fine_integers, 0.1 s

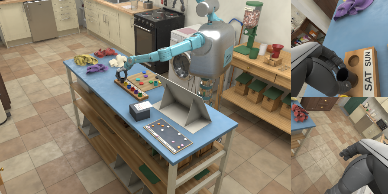R 489 -231 487, 0 0 -100, 100 0 0, 96, tips 15 -12 123, 21 106 124, 4 106 125. L 499 614 64, 1 -2 -100, -94 -35 -1, 26, tips 15 -25 124, 24 -67 126, 6 -66 125. Base. Camera -790 1971 1090, 51 -67 -55, -79 -61 0
48872,-23055,48748,-22192,-22206,-13,9600,1502,-1200,12308,2122,10562,12426,404,10632,12533,49933,61428,6440,25764,-17898,322,2629,1499,-2480,12405,2432,-6655,12554,579,-6562,12495,0,0,0

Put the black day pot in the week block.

48876,-23062,48745,-22193,-22204,-13,9600,1500,-1198,12308,2123,10560,12426,403,10630,12534,49935,61427,5840,25755,-17905,345,1104,1684,-3799,12101,2310,-5833,12344,569,-6117,12353,-1,3,-1
